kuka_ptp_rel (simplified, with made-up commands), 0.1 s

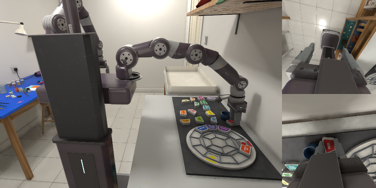R joints 87 77 11 42 1 44 -3, 88 -758 852, 1 -10 -99, -100 -9 0, 36. L joints -22 15 21 120 0 24 22, 343 71 1023, 0 0 -100, 0 -100 0, 94. Torso joints 792. Base. Camera -718 -346 1342, 92 12 -38, 11 -99 -4

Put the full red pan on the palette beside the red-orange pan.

R: PTP_REL {A1 0.04, A2 -1.67, A3 0.37, A4 1.10, A5 -0.04, A6 0.16, A7 0.24}
R: GRIP(28.0)
